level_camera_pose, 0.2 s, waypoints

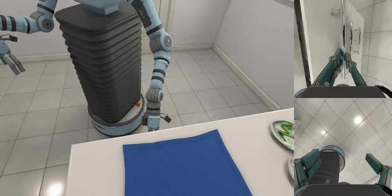R -654 487 633, 0 100 0, -84 0 55, 120. L 44 654 311, -3 77 -63, -17 62 77, 11. Camera 1270, 3 73 68, 100 -4 0
R337622408500600500416500555120 L511663328497577437483562577011

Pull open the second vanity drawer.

R337621409500600500416500555120 L508664340496579438484560578000
